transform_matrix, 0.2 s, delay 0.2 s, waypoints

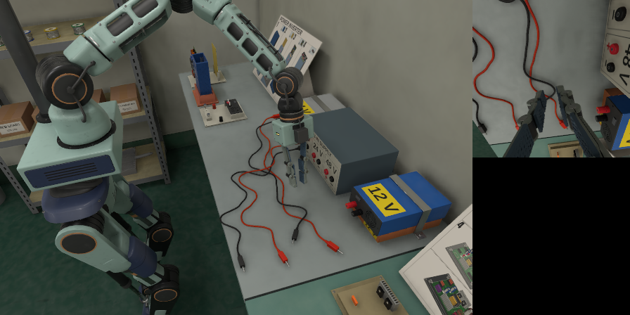R 572 -160 101, 4 -25 -97, 99 15 0, 22. Base. Camera 267 -780 731, 16 76 -63, 96 -25 -7
matrix: -0.148 0.988 0.039 0.572 0.956 0.153 -0.252 -0.160 -0.255 0.000 -0.967 0.101; gripper: 0.022
base: 0.000 0.000 0.000

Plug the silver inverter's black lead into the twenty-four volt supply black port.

matrix: 0.287 0.955 -0.075 0.546 0.922 -0.297 -0.249 -0.223 -0.260 0.002 -0.966 0.100
